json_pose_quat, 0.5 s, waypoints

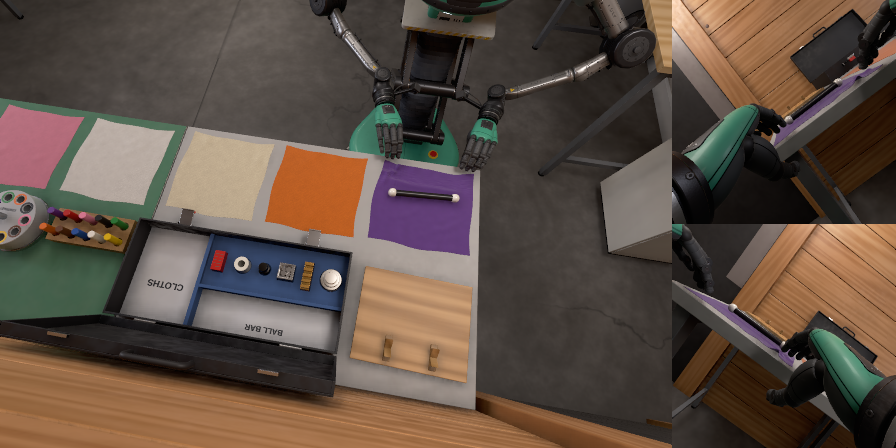R 449 -110 798, 69 17 -70, 68 18 71, 67, tips 15 7 125, 21 89 126, 4 89 125, -12 90 122, -28 91 108. L 453 104 799, 70 -18 -69, -67 18 -72, 61, tips 16 -13 125, 21 -91 126, 4 -87 125, -12 -90 121, -28 -92 108. Base. Camera 1038 -201 1687, -35 -4 -94, -16 99 1
{"right": {"position": [0.449, -0.110, 0.798], "rotation": [0.239, 0.565, 0.729, 0.304], "gripper": 0.067, "thumb": [0.015, 0.007, 0.125], "index": [0.021, 0.089, 0.126], "middle": [0.004, 0.089, 0.125], "ring": [-0.012, 0.090, 0.122], "little": [-0.028, 0.091, 0.108]}, "left": {"position": [0.453, 0.104, 0.799], "rotation": [0.242, -0.560, 0.729, -0.310], "gripper": 0.061, "thumb": [0.016, -0.013, 0.125], "index": [0.021, -0.091, 0.126], "middle": [0.004, -0.087, 0.125], "ring": [-0.012, -0.090, 0.121], "little": [-0.028, -0.092, 0.108]}, "base": [0.000, 0.000, 0.000]}

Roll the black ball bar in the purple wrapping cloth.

{"right": {"position": [0.490, -0.111, 0.795], "rotation": [0.239, 0.565, 0.728, 0.306], "gripper": 0.070, "thumb": [0.015, 0.004, 0.125], "index": [0.021, 0.090, 0.126], "little": [-0.027, 0.091, 0.109]}, "left": {"position": [0.495, 0.104, 0.795], "rotation": [0.242, -0.560, 0.730, -0.308], "gripper": 0.070, "thumb": [0.015, -0.004, 0.125], "index": [0.021, -0.089, 0.125], "middle": [0.004, -0.089, 0.125]}}
